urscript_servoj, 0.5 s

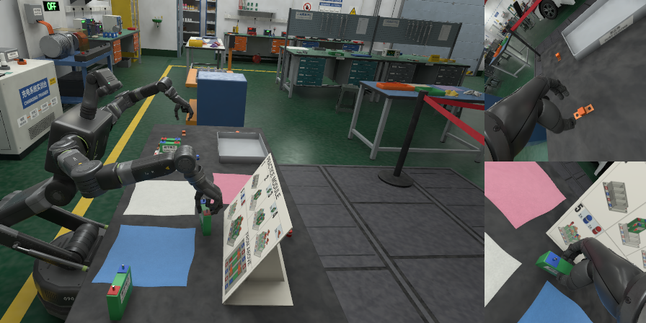R joints 120 56 -86 60 92 -79 -7, 650 -457 874, -17 -3 -99, 97 18 -17, 23, tips 15 28 124, 24 66 125, 6 66 125, -10 40 61, -21 40 55. L joints 144 90 -99 113 83 -83 29, 477 450 901, 0 -1 -100, -99 -12 0, 49, tips 15 -15 124, 24 -79 125, 6 -79 125, -10 -41 66, -21 -39 59. Torso joints 100. Base. Camera 674 -1367 1513, 9 90 -44, 100 -6 8
servoj([2.1025, 0.9801, -1.4998, 1.0431, 1.6068, -1.3794, -0.1219]) # right
rq_move(195) # right
set_thumb([0.015, 0.028, 0.124]) # right
set_index([0.024, 0.066, 0.125]) # right
set_middle([0.006, 0.066, 0.125]) # right
set_ring([-0.010, 0.040, 0.061]) # right
set_little([-0.021, 0.040, 0.055]) # right
servoj([2.5190, 1.5708, -1.7311, 1.9645, 1.4421, -1.4469, 0.5108]) # left
rq_move(124) # left
set_thumb([0.015, -0.015, 0.124]) # left
set_index([0.024, -0.079, 0.125]) # left
set_middle([0.006, -0.079, 0.125]) # left
set_ring([-0.010, -0.041, 0.066]) # left
set_little([-0.021, -0.039, 0.059]) # left
set_torso([0.100])
set_base([0.000, 0.000, 0.0000])

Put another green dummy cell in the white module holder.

servoj([2.1118, 0.9760, -1.4969, 1.0367, 1.6052, -1.3922, -0.1227]) # right
rq_move(234) # right
set_thumb([0.017, 0.046, 0.118]) # right
set_index([0.023, 0.057, 0.122]) # right
set_middle([0.006, 0.057, 0.121]) # right
set_ring([-0.010, 0.041, 0.057]) # right
set_little([-0.021, 0.041, 0.052]) # right
set_ring([-0.010, -0.041, 0.065]) # left
